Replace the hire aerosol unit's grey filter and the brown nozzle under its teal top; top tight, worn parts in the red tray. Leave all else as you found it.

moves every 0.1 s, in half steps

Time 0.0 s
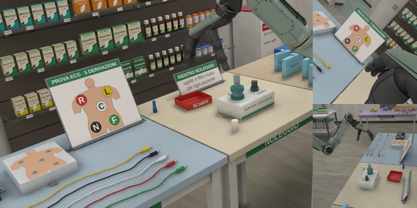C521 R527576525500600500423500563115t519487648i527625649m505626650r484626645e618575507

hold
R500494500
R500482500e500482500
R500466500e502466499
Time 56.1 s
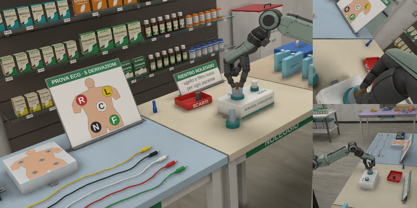C521 R562616583500600500406500535000t519543649i521570651m508553589r486548579e663580534

Rt503529488i505470487r500500496
Rt504531486i506468485m500500496
Rt504532486i505468485m500500496r500500497
Rm500500496r500500497
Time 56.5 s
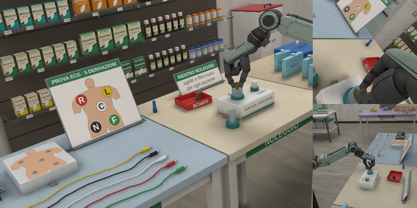C521 R562616583500600500406500535000t519544648i523569650m508553584r486548575e663580534

Ri505468485m500500496r500500497
Rm500500496r500501497
Rt505531486m500500496r500501497
R500496500
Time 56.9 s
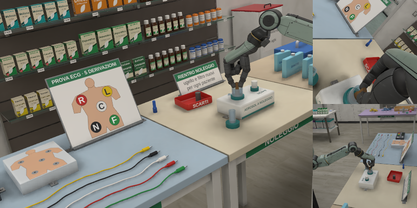C521 R562616583500600500406500535000t519544648i522569650m508553579r486549571e663580534

R502492501m500501497r500501497
R502490501
R500486500
R500482500m500500499r500502499
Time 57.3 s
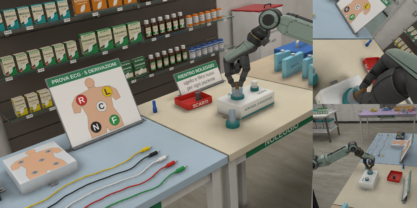C521 R562615583500600500406500535000t519545648i522569650m508554576r486550568e663580534

R502482501
R502484501
R500484500
hold
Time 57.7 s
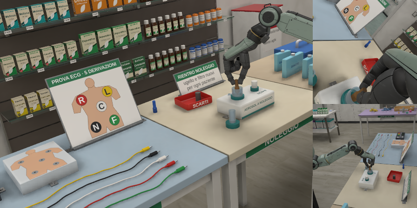C521 R562613583500600500406500535000t519545648i522569650m508554576r486552568e663580535

R502486501
hold
hold
R501490498498500499500t505528488i505470486
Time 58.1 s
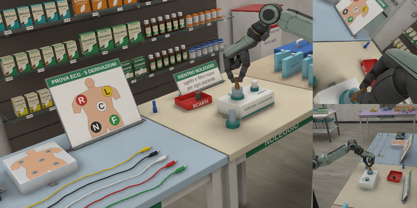C521 R562611583500600500406500535000t519545648i522569650m508554576r486552568e662580535

R501478498t505525490i504473488
R500472500t505522492i504476490
R500476500t504520492i503478491
Rt504519493i502479491
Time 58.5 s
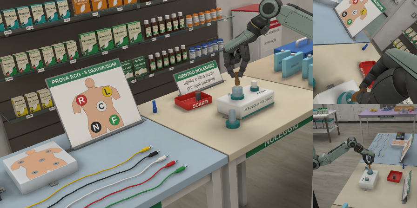C521 R562605583500600500406500535000t520544648i521569650m508554576r486552568e660580536

Rt503518494i502480492
Rt503518494i503481493
Ri503482493
R500498500t503517494
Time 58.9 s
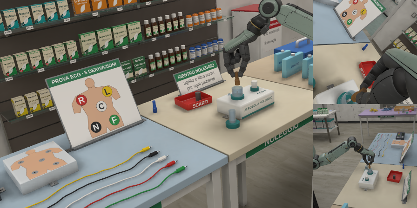C521 R562605583500600500406500535000t520543648i521569650m508554576r486552568e660580536

R496488502500502500500i503483494
R488480508t502517495
R468490523500504500500
R448508535500504500500
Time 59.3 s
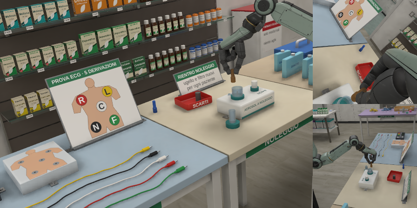C521 R557603587500600500407500537000t521544649i522570650m508554576r486552568e656579539

R432516546500504500500
R425520552500506500500
R421522554502506501500
R422522553502506501500
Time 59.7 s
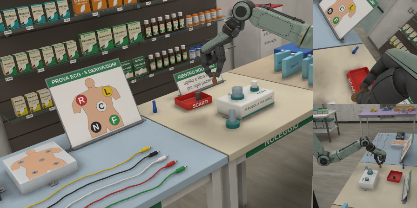C521 R540608598501600500409501541000t521544649i522570650m508554576r486552568e642575547

R422520553502506501500
R422520553500506503500
R422522553500508503500
R425524552502508501500
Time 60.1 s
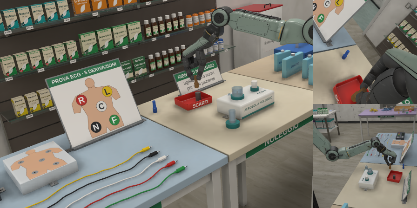C521 R523613610501600499411502545000t521544649i522570650m508554576r486552568e627567556

R439534541503506503500
R459542529503504503500
R480540512502504501500
R493528505
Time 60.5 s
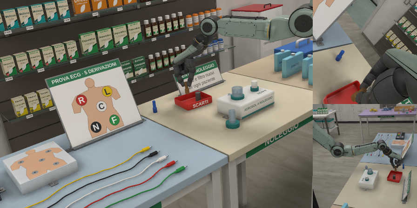C521 R515621615501600499412502548000t521544649i522570650m508554576r486552568e617560562

R500516500t501516494
hold
R501502498
hold
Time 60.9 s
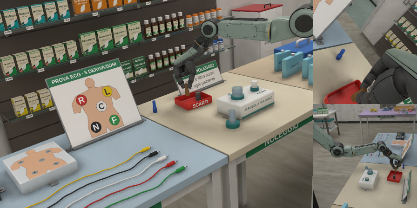C521 R515622615501600500412501548000t520544648i522570650m508554576r486552568e617560561

R500500500
hold
Re501510498
R500498500e501518498
Re501522498
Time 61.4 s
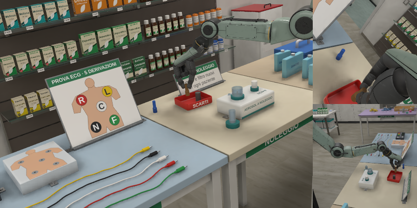C521 R515622615501600500412501548000t520544648i522570650m508554576r486552568e618562561

Re500524500
Re500528500
Re500530500
Re499534502
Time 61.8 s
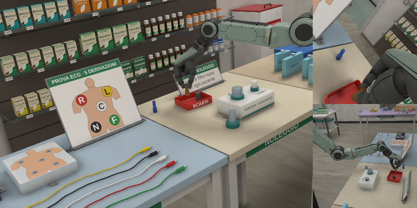C521 R515622615500600500412500548000t520544648i522570650m508554576r486552568e618568561

Re499536502
Re497538503
R500498500500500500500e496538502
Re495536503
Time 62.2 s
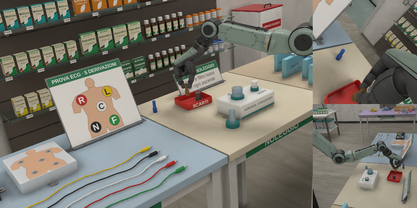C521 R515622615500600500412500548000t520544648i522570650m508554576r486552568e617577562

Re495534503
Rt500516495i503482493e493534505
Re493534505
Re493532505
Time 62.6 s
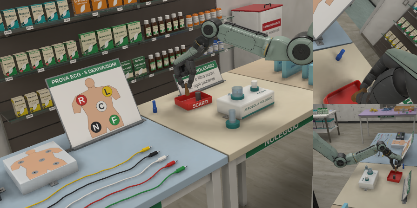C521 R515622615500600500412500548000t520543649i522569650m508554576r486552568e616585562

R500502500e493528505
Re493524505
Re495520503
Re495514503
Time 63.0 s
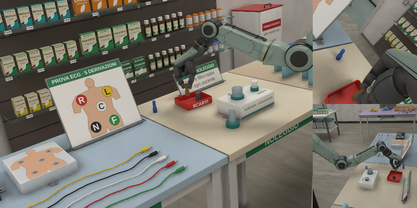C521 R515622615500600500412500548000t519543649i522569650m508554576r486552568e614590563

hold
R500502500e499508502
hold
hold
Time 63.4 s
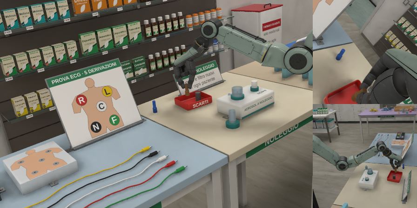C521 R515622615500600500412500548000t519543649i522569650m508554576r486552568e614592563

hold
hold
R500512500
R500526500
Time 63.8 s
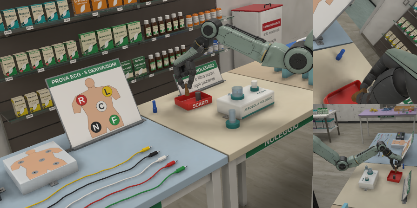C521 R515623615500600500412500548000t519543649i522569650m508554576r486552568e614592563

R500538500
R500542500
R500534500t503517494i503483494
R500522500
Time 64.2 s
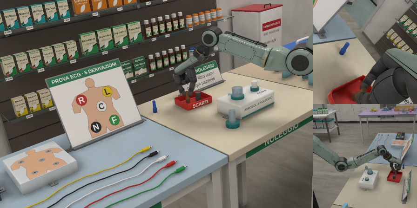C521 R515631615501600500412500548000t519543649i522569650m508554576r486552568e615593562

R500512500
hold
hold
Rt502512496i502487495
